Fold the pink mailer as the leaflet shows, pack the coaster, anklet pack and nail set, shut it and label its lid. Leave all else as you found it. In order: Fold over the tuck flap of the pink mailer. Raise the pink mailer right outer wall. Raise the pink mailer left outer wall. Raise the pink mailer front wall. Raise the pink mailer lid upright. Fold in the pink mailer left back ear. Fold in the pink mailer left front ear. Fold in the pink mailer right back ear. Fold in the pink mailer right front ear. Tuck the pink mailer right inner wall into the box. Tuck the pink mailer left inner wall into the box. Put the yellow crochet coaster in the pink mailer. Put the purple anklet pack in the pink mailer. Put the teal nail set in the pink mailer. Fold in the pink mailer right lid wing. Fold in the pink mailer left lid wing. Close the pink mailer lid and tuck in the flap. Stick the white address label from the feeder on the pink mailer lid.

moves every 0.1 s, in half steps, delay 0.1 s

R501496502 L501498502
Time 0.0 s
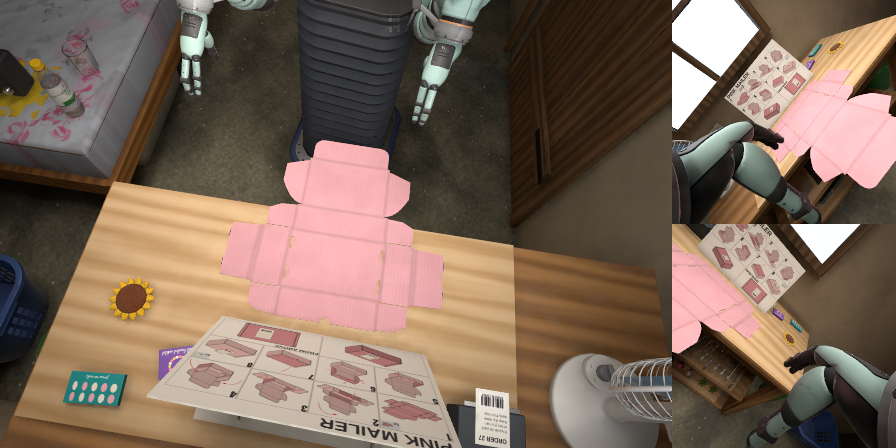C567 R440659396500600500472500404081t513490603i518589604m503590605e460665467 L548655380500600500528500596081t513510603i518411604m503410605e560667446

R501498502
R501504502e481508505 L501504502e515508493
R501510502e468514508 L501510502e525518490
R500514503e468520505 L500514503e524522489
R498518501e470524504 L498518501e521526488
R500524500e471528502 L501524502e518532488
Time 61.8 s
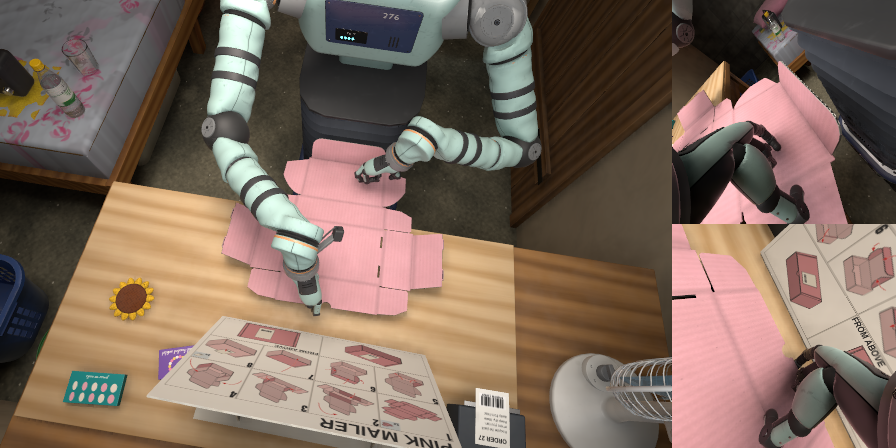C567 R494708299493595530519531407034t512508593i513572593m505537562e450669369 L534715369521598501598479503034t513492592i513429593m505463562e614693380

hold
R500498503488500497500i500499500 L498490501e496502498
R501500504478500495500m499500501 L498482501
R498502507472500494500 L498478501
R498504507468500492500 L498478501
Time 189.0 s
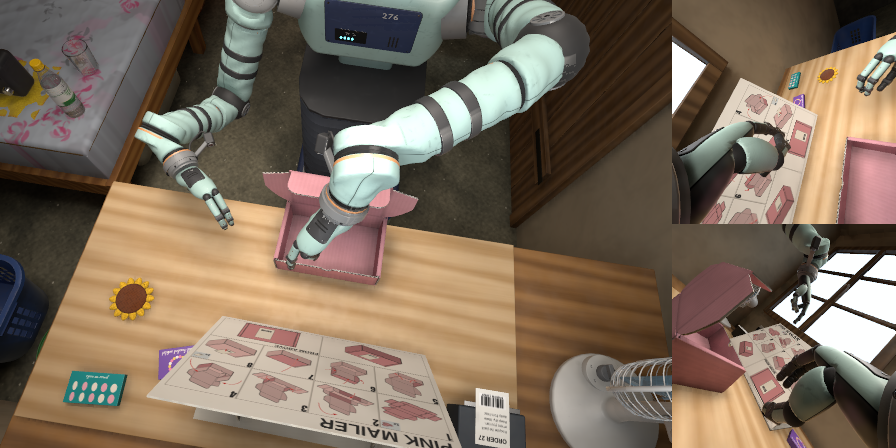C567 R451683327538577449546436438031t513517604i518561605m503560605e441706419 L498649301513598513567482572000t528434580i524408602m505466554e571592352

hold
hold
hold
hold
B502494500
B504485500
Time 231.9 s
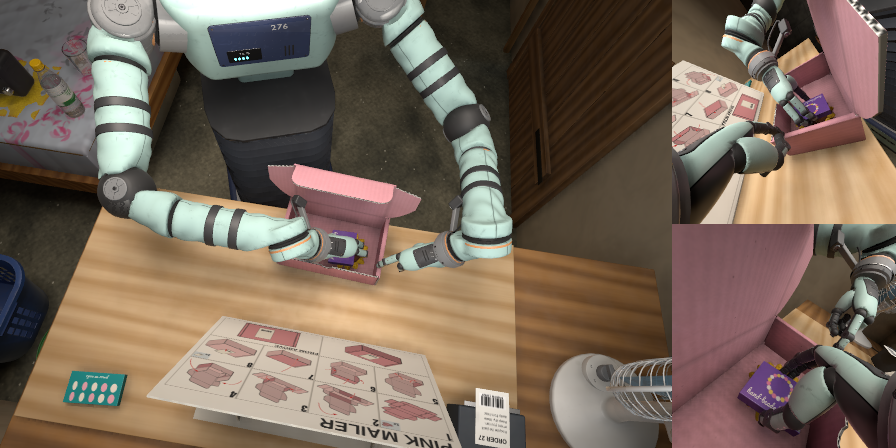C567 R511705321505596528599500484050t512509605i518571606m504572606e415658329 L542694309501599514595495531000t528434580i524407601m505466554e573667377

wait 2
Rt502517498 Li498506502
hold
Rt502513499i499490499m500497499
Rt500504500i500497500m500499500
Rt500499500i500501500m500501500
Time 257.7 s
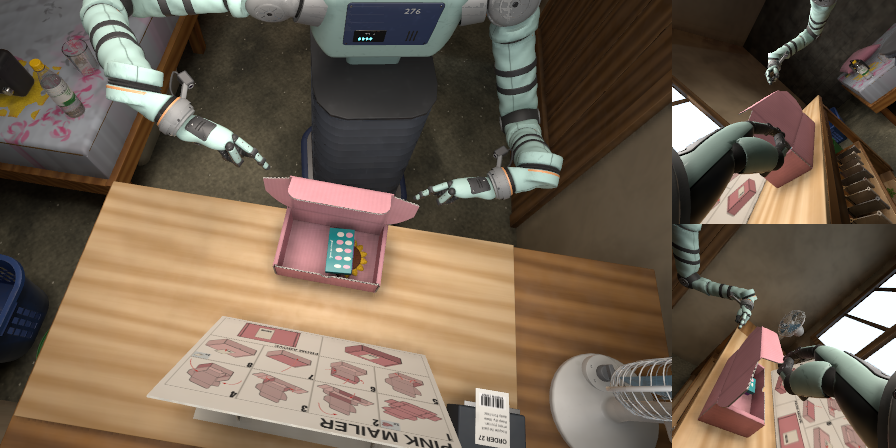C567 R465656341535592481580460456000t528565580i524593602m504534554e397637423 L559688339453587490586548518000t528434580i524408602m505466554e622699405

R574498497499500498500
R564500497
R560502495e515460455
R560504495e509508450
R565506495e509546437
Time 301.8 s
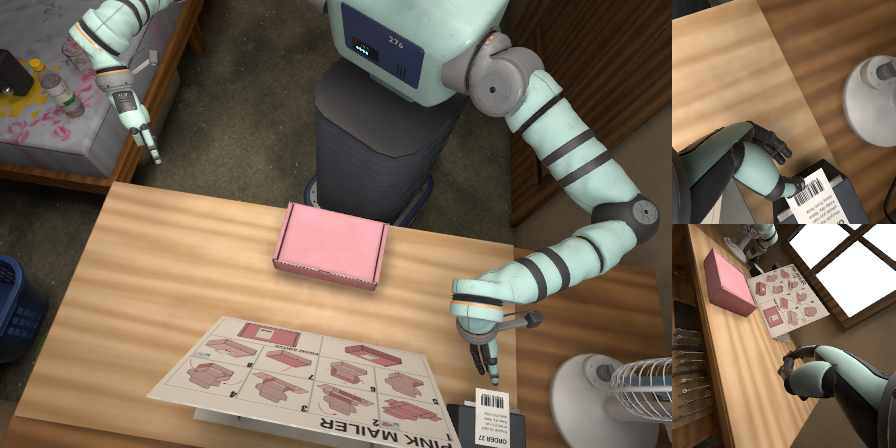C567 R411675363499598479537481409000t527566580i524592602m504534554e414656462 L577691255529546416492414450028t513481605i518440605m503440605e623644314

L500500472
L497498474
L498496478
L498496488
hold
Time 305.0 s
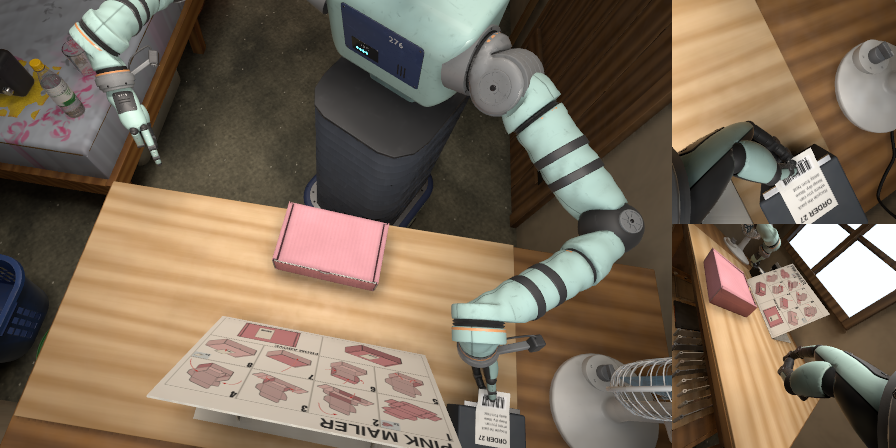C567 R411675363499598479537481409000t527566580i524592602m504534554e414656462 L576691247529545416492413451000t513463604i517455605m504457605e619648312

Lt503475487
L501496502
L502486499507500499500
L501474494516500498500i499518491m502506497
L498470488518498496500t502479489i499516492m502505497
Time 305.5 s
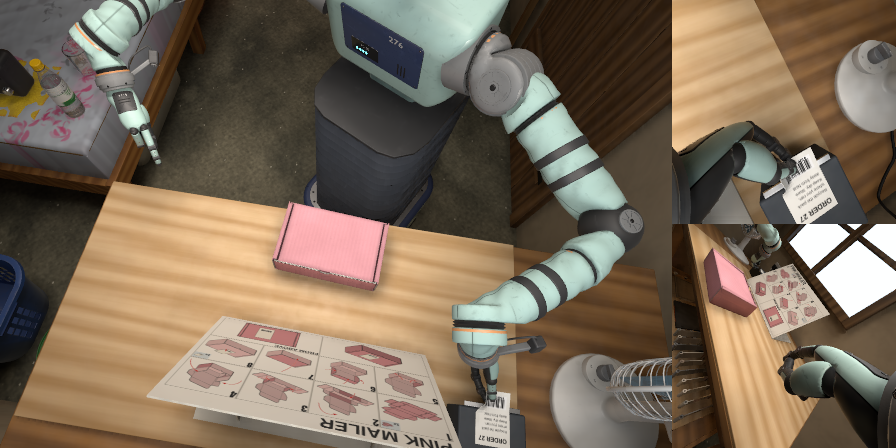C567 R411675363499598479537481409000t527566580i524592602m504534554e414656462 L576690247529548418491415447000t513462604i517455605m502459604e617646310

L499470483516500498500t502477488i499517491m502506497
L499470483514500499500t501479490i498515493
L499470483513500497500t500484493i498511495m502506497
L498470481510500497500
L497470480509500498500
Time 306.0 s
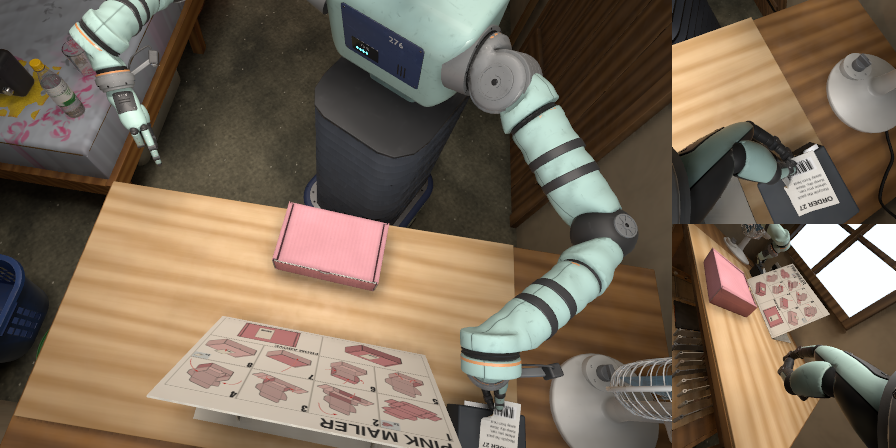C567 R411675363499598479537481409000t527566580i524592602m504534554e414656462 L575683243531559425490424436000t513462604i519456605m502457605e612644307

L497470480509500498500
L498470478507500499500
L497468480504500499500
L496464482
L497456487
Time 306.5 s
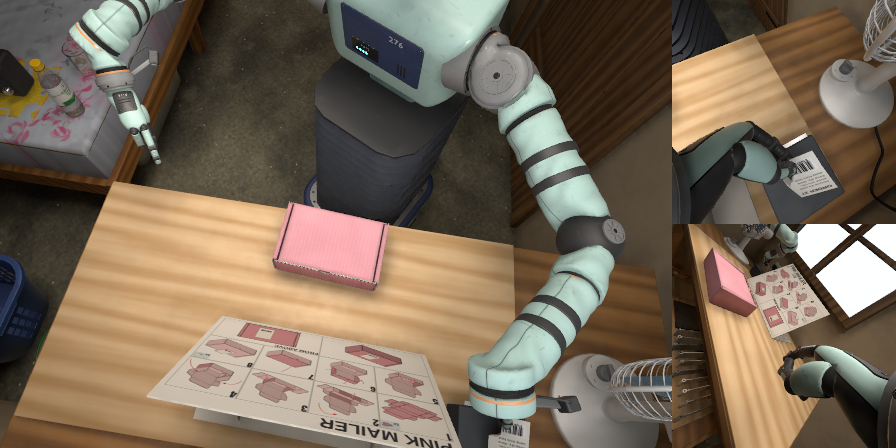C567 R411675363499598479537481409000t527566580i524592602m504534554e414656462 L574676237531564430489429430000t513462604i517456605m503456606e603641303

L499450493
L501448502
L503450508
L502466506
hold
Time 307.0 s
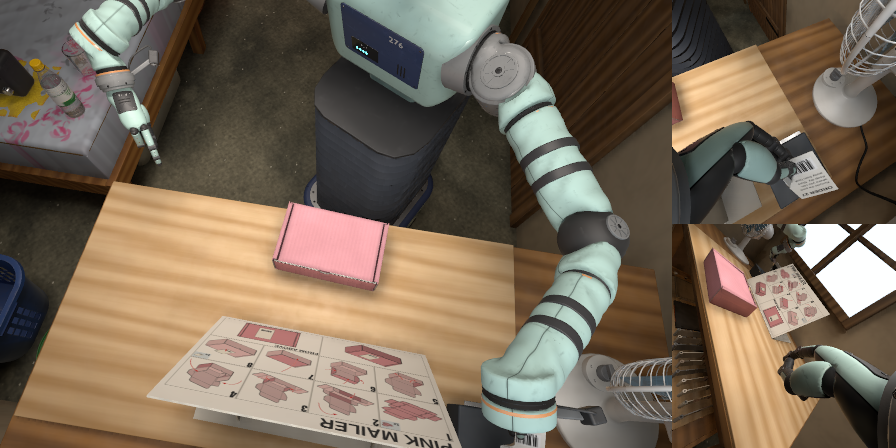C567 R411675363499598479537481409000t527566580i524592602m504534554e414656462 L574664235531564430489429430000t513462604i517456605m503456606e601635302

hold
Lm501508495
L499498506500498500500
L492498522500484503500
L481500541498470504500
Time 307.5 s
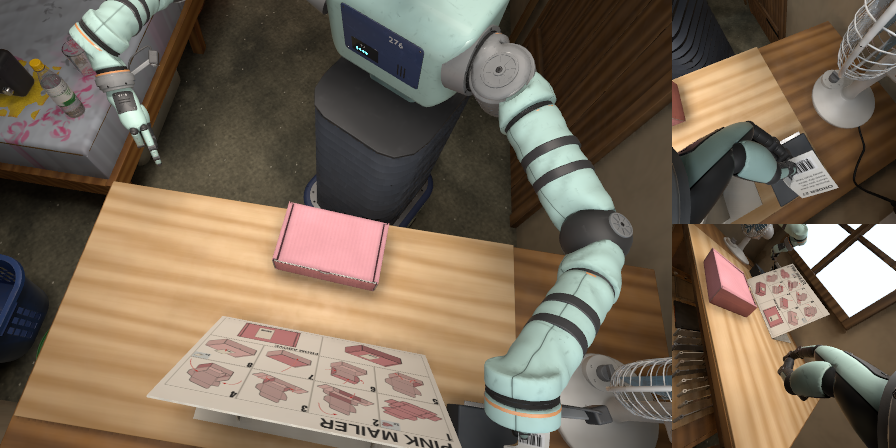C567 R411675363499598479537481409000t527566580i524592602m504534554e414656462 L574663236533564431490429430000t513462604i517456605m505457605e601633302

L474504557498456507500t501483492i499512494
L467506567499446508500t501480491i499514494m499509495
L465506571499442508500t502478489i499515492m499510494
L465506571497440510500t502477488i501517491
L465508571497440510500i500518491
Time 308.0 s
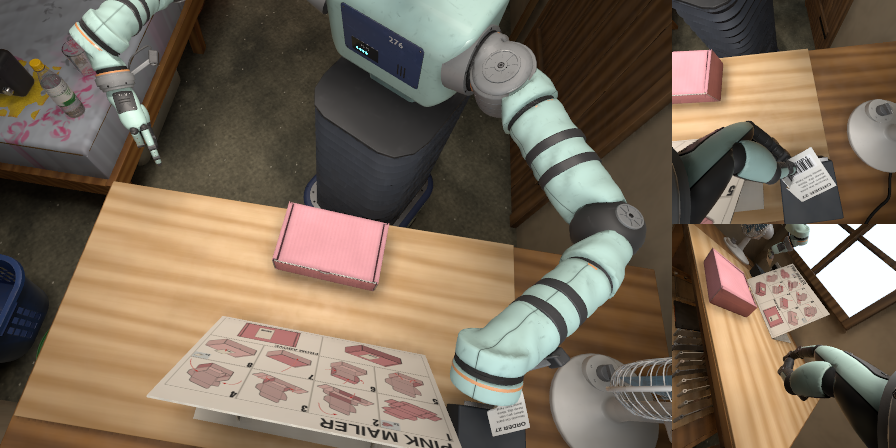C567 R411675363499598479537481409000t527566580i524592602m504534554e414656462 L567664251554565447522428434000t513462604i516455605m503458605e601628302

R506498501 L466506570499442508500m501502499
R528500493501494502500 L465506569499440508500
R553500483500488503500 L463506566497440510500
R578502473500482503500 L459506561496440508500
R601506466501476504500 L457506555495440507500
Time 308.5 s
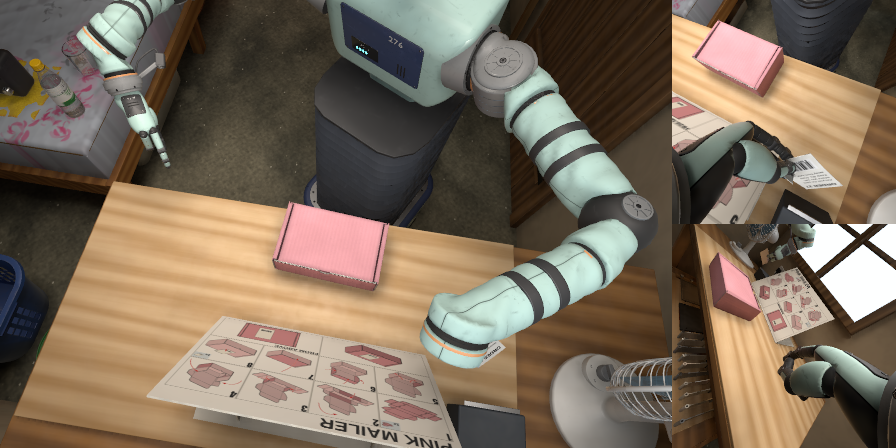C567 R417676361499598479542482411000t527566580i524592602m504534554e414657460 L557667270571568480557429460000t513460603i518455605m503462603e602623303

R611506463501474504500 L453506550494440505500i498519491
R614504463501472504500 L453506547494442505500
R614506463501472504500e509524421 L452506546492442503500
R614506463501472504500e515524416 L452504546492440503500
R614506463499474506500e520520413 L452504546492440503500
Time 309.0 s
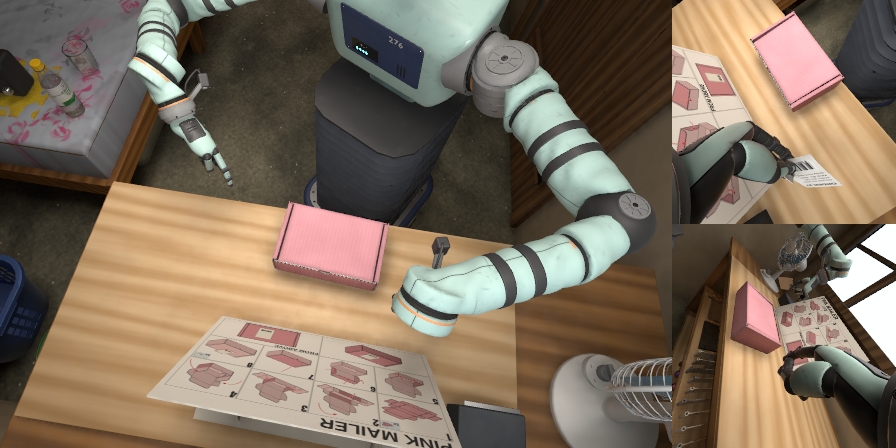C567 R446678351499598480563485424000t527566580i524592602m504534554e414661443 L544670285570570515571429502000t513460603i518455605m503461603e599621302

R614504463499474506500e526516410 L453504547492442503500
R611506466501474504500e532514408 L455504546492442503500
R603504466501474504500e537510415 L457502542493442501500
R581502474500480503500 L459502538493442498500t502479489i498519489m501503499
R555500482498488501500 L462504536493442498500
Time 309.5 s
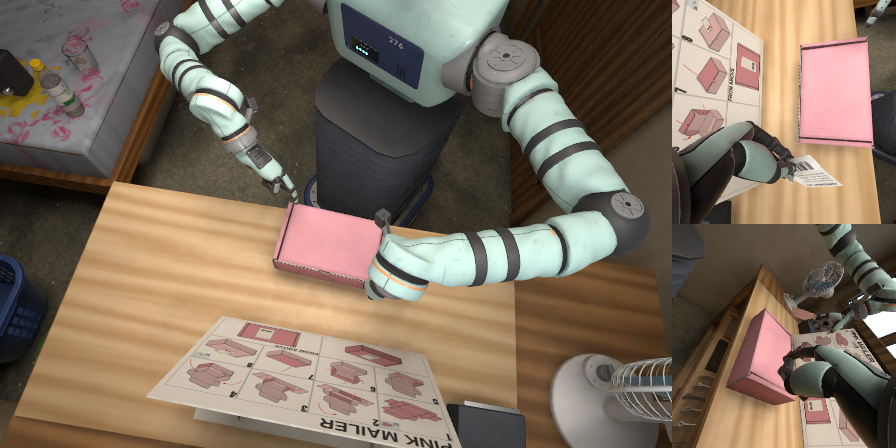C567 R479681340498598482582491443000t527566580i524592602m504534554e423665416 L529672299550573547556432548000t513460603i518455605m503461603e594618301

R529500492500494500500 L463504537495442497500
L462502536493440495500
L462502536495440494500
L463502534495442494500
L466502535493444495500
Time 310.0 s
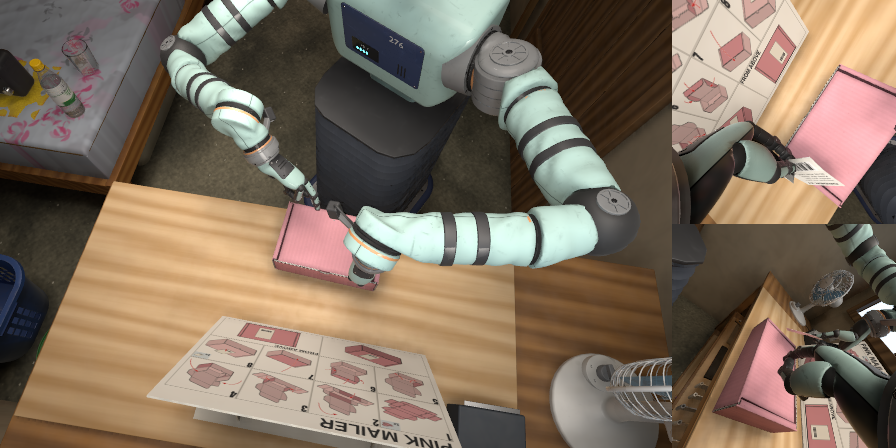C567 R484682338499598482584491446000t527566580i524592602m504534554e425665412 L518674308522574563517433573000t513460603i519456605m504461604e587615301

L468502533493446495500
L473500527496454495500
L481498521498468497500
L490498513497484500500
hold
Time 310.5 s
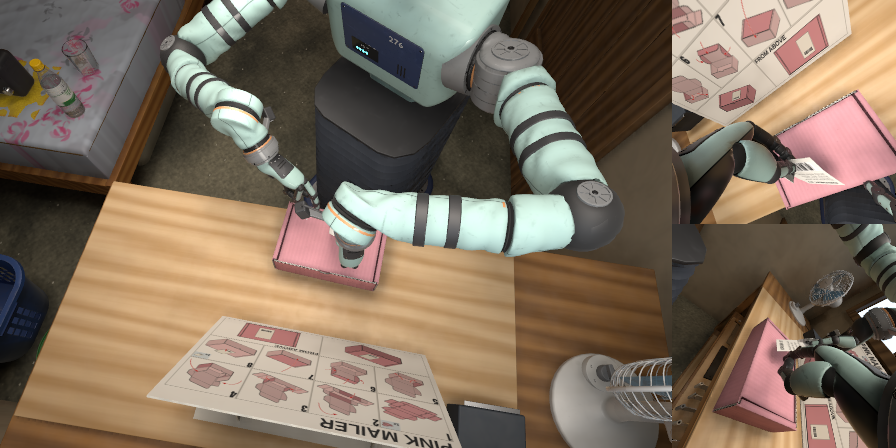C567 R484682338499598482584491446000t527566580i524592602m504534554e425665413 L510675315500577564485436576000t513460603i519456605m504461604e581612301

hold
hold
R521502504 L500502503500494487500
R541510503500498500500 L498506504500488474500
R550512501 L497508505499486470500
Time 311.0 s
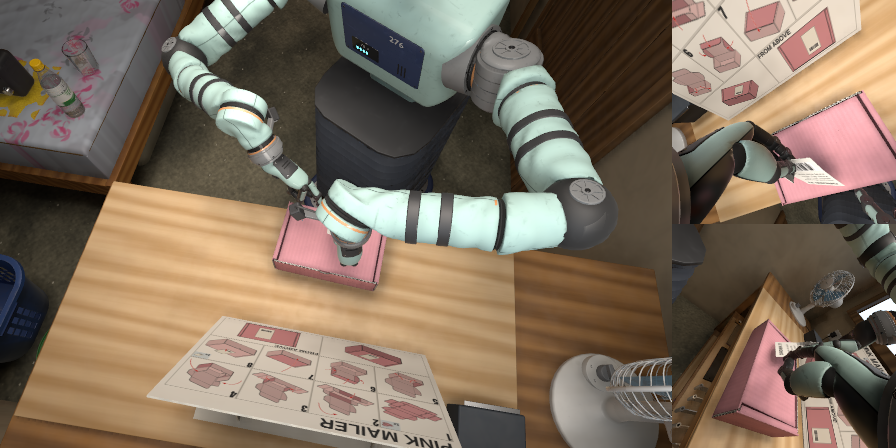C567 R488683338499598482584491447000t527566580i524592602m504534554e427666411 L510676316503577564474439575000t513460603i519456605m504461604e576611301

R550512501 L497508505499486467500
R548512503 L498508507498488468500
R542508502497498500500 L498506507497490474500
R525504503 L498502504499494486500
Li497519490m500502499
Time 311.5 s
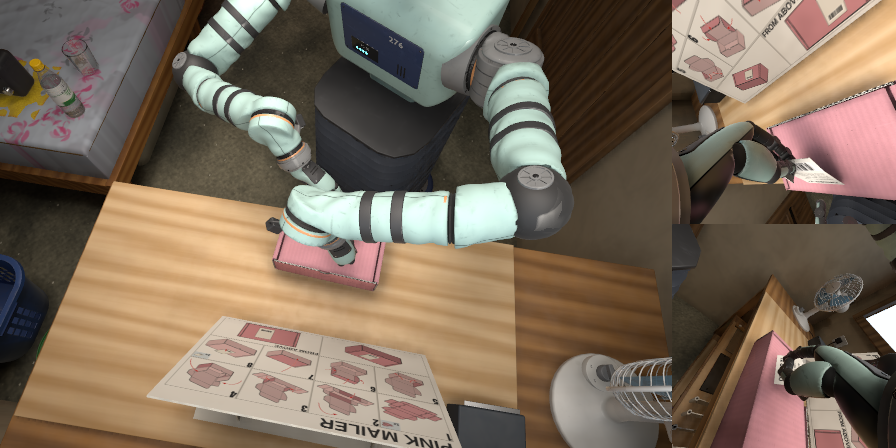C567 R499686338499598481585491448000t527566580i524592602m504534554e431668406 L509678316515575564453448571000t513460603i519456605m504461604e564608303

hold
R501496502
L501498502
L503504500
R500498500 L504508502
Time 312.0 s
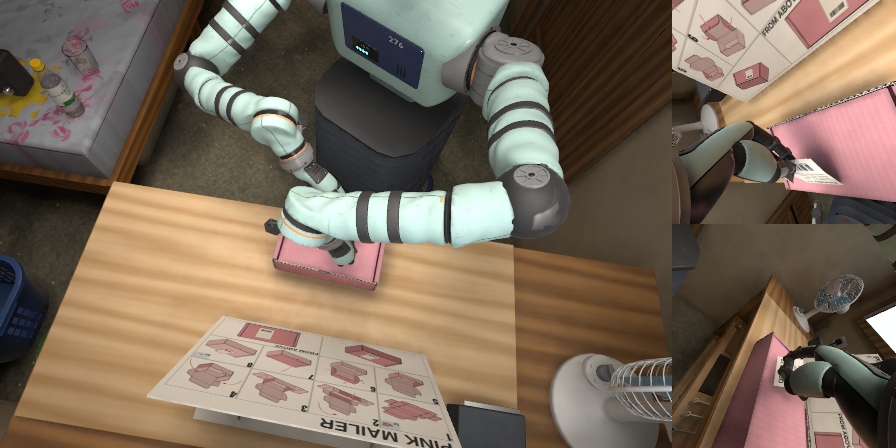C567 R500686338499598481585491448000t527566580i524592602m504534554e432669406 L509679316515575564452449571000t513460603i519456605m503461604e563609303

R499506493 L503510500502500499500
R497514487 L502510496504500499500
R497518487 L501510494507500499500
R498516488 L499508496507500499500
R498514488500502500500 L499508496508500497500
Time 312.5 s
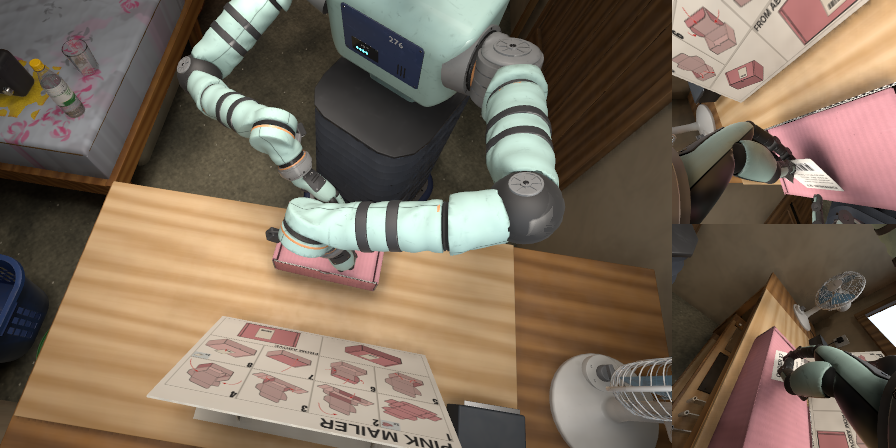C567 R499690334499598481585491448000t527566580i524592602m504534554e434671406 L509682315515572568452446569000t513460603i519456605m503461604e562612302

R499512493 L499508496508500497500
R499512496500500500500e508514501 L500504500
R500510497e508514501 L501500502501500502500t503479489i497520489
R500508500
R500508500i500499501
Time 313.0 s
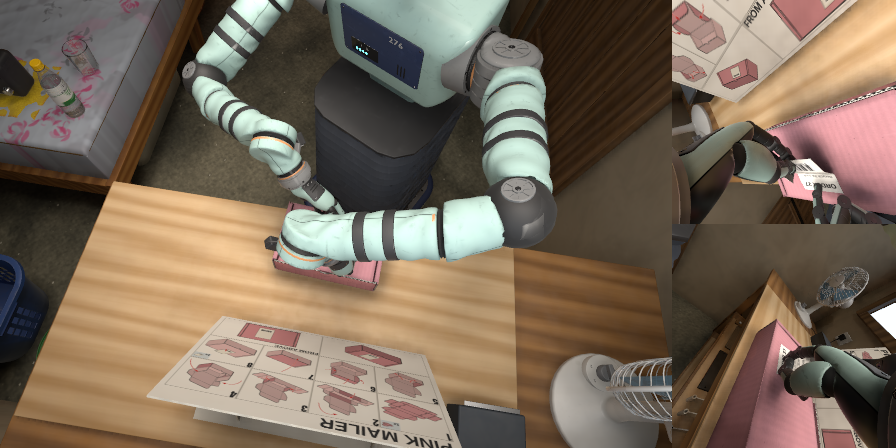C567 R499694332499598481584491447000t527566580i524593601m504534554e435673406 L509684314516569571451444566000t513460603i519456605m503461604e561613302

R500508503
R500508503i500498501
R501508502
Ri501496502
Ri501495502
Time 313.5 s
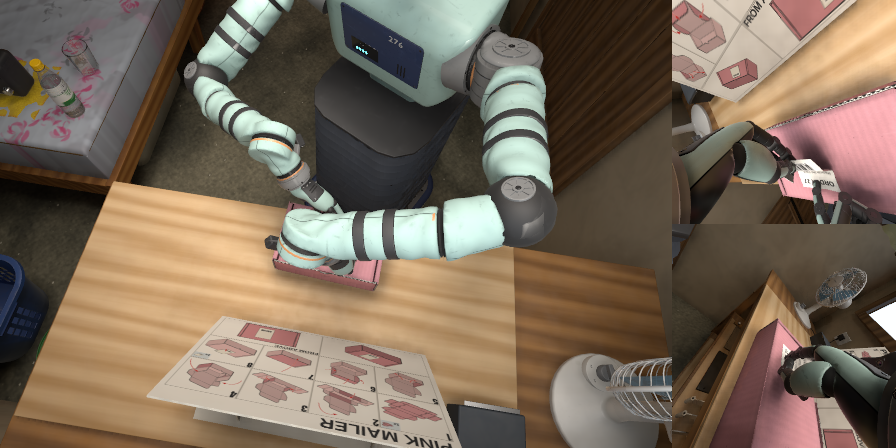C567 R499695333501598480584489447000t527566580i523595601m504534554e435675407 L509684315516569570451444567000t513460603i518456605m503460604e561614302

Ri502495502
Lt502484493i498516492
R500506500i502494502 Lt501494498i499506498m500501500
Lt500501500i500499500m500499500
Ri502493502 Lt500501500i501499500m500499500
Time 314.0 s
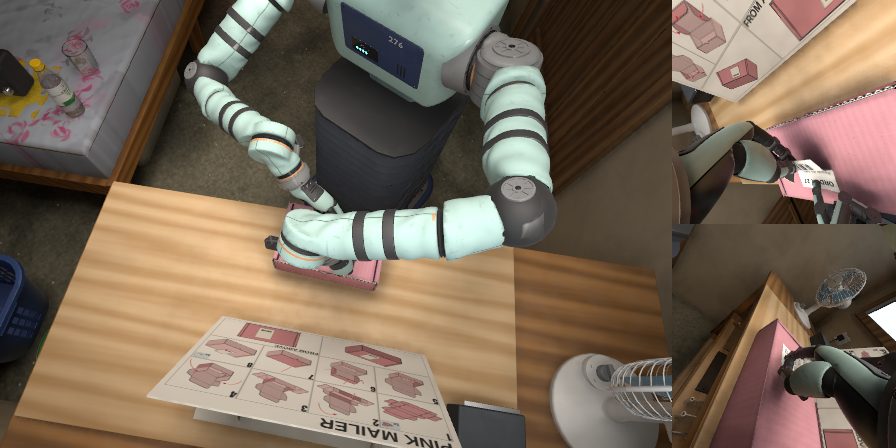C567 R499695332501598480584488447000t527566580i523595601m504534554e435675407 L509684315516569570451444567000t513461604i518455605m503460605e561614302

Ri502492503 Lt500502499i500498499m500498499
Lt500502500i500498500m500498500
Ri502492503 Lt500507500i500495500m500492500
Ri502491503 Lt499516501i500488500m500488500
Lt499520500i500483499m500482500
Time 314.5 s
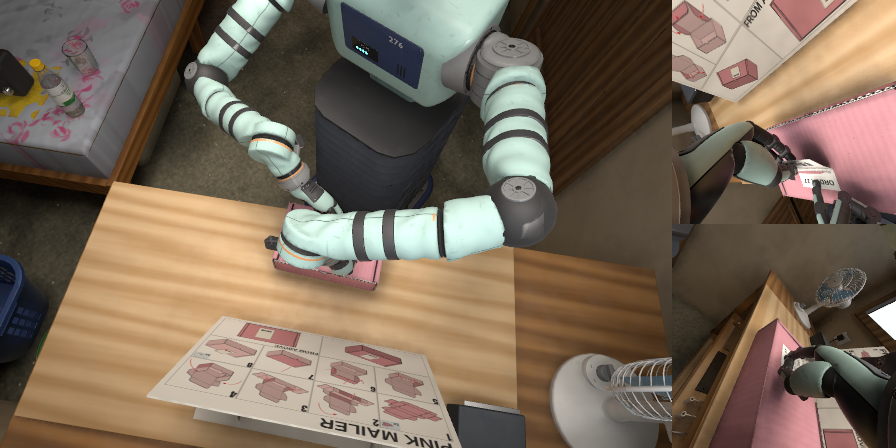C567 R499695332501598480584488447000t527566580i524595601m504534554e436675407 L509684314516569570451444566000t513465604i519451605m503454605e561614302

Ri502490503 Lt500513500i499484499m501487500
Lt500506500i498488499m500494501
Ri502489503
Ri502488504 Lt500499501m500502501
Li499499500
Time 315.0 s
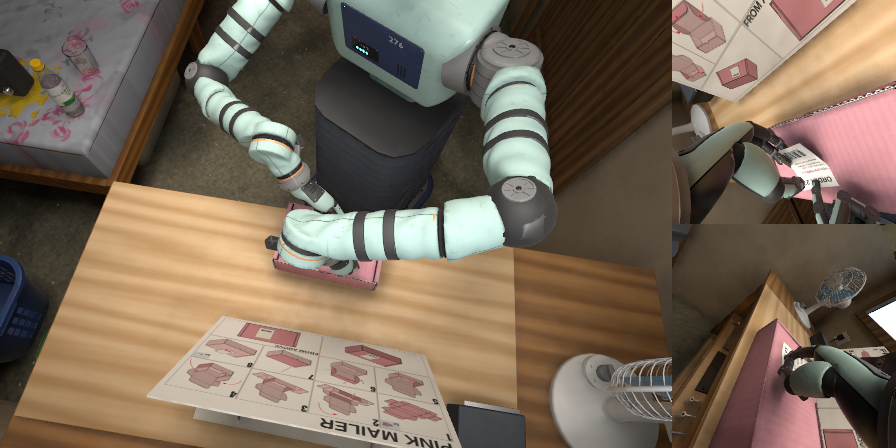C567 R499695332501598480584489447000t527566580i524595601m504534554e436675407 L509684314516569571451443566032t513481604i517433604m503440605e561614302

Ri502487504 Li499501501
Li500502501
Ri502487504 Li500503501
Ri502486504 L497498500i500504500m500501499
L493498498i500504500
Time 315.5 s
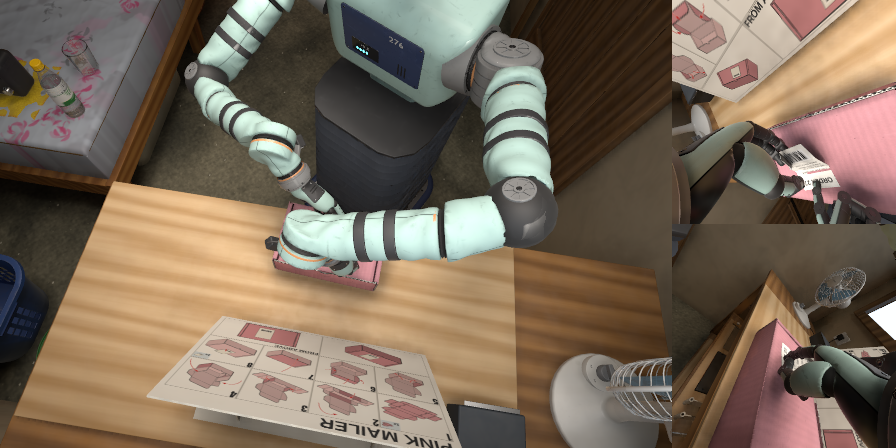C567 R499695332501598480584488447000t527566580i524594601m504534554e436675407 L509684314516569570451444566029t513480605i517434605m503442606e561614302

L490498497i501505500m500500499
L488498494i501505500
Ri502486503 L490498490i501505500
L493496485m501499501
L493496482
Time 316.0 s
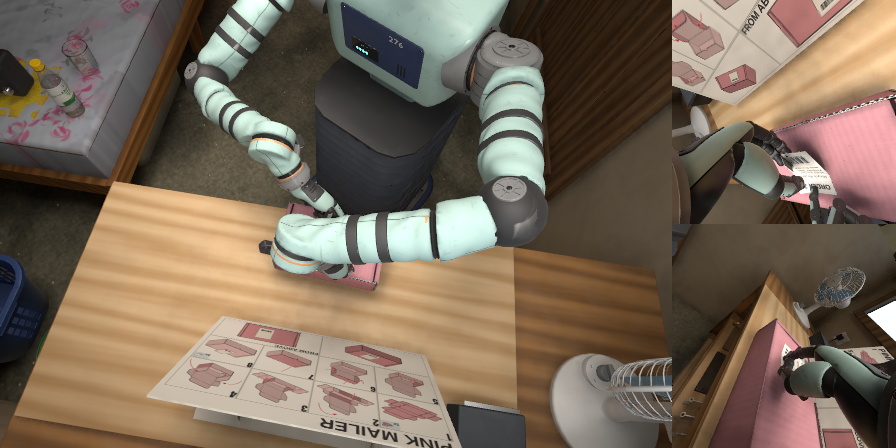C567 R499694332501598480584488447000t527566580i524593601m504534554e436675407 L507684312516569571451443566026t513480605i518440606m503442605e559615303

Ri501486504 L493494478498502501500m501499501
Ri501486504 L495492471496504508500m500499500
Ri500488503 L499490470496506514500
Ri500488503 L508486471495508519500i500499500m500499500
Ri500489503 L518480471496512524500i500498500m500499500
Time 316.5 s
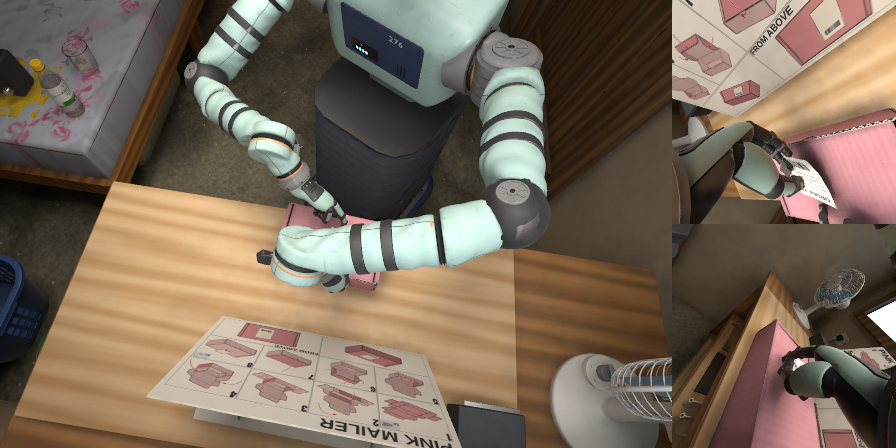C567 R499694332502598480584488447000t527566580i526591602m504534554e436675407 L506683306513571569457441569026t513480605i518441605m504441605e560615302

Ri499489503 L548464474499524524500
Ri499490503 L578450476499536521500m499499500
L594442476499540521500
Ri499490503 L595442478500542523500
Ri499491503 L578452482501534517500
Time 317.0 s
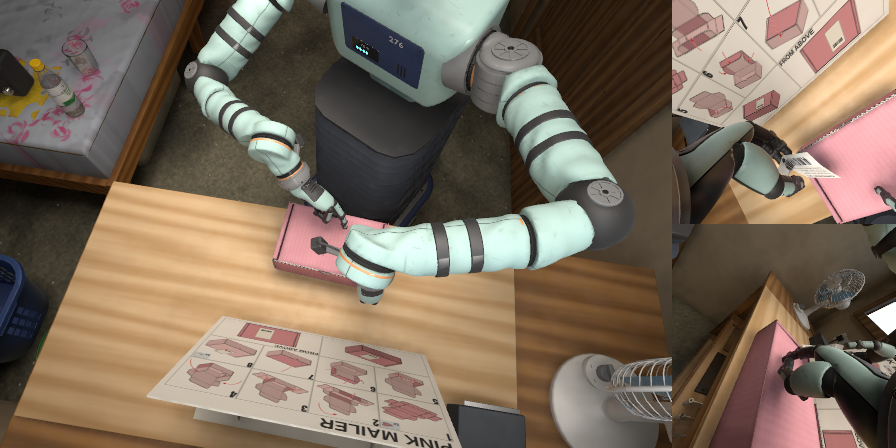C567 R499694333502598480584488448000t527566580i525590603m504534554e435675407 L526671298516576563497437578027t513480605i518439605m503440605e592612302

L554466488500524510500m500501500
Ri499492502 L528482493501514504500
hold
hold
Ri499493502
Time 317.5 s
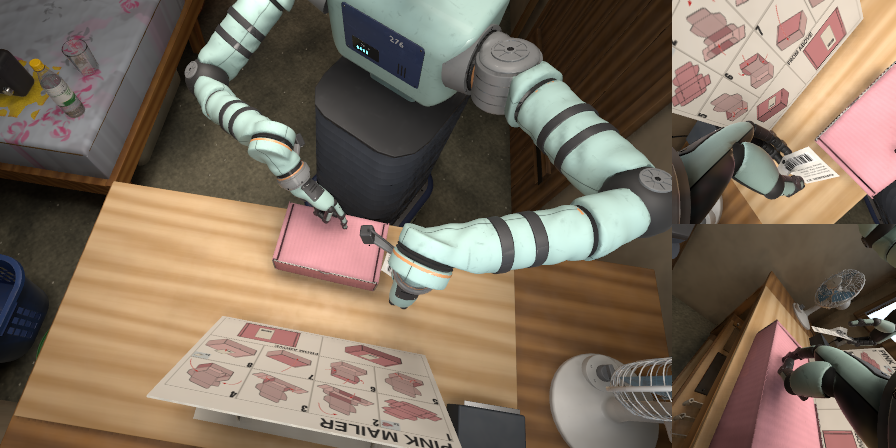C567 R499694333502598480584488448000t527566580i525591603m504534554e435675407 L534666296520577561510437577027t513480605i518439605m503441605e600611305

Lm501500500
hold
Ri499493502
Ri499494502
hold
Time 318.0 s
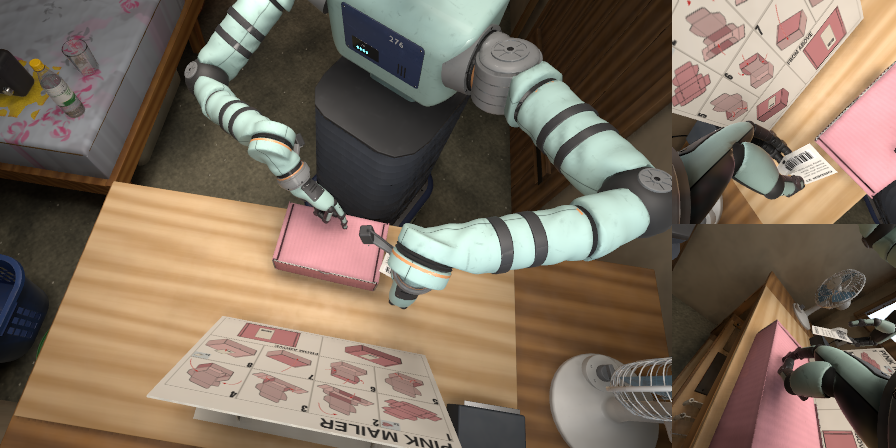C567 R499694333502598480584488448000t527566580i525591602m504534554e435675407 L533666296520577561509437577027t513480605i518439605m504441605e600611305

Li500501500
Ri499494502
Lm499500500
Ri498495502
hold
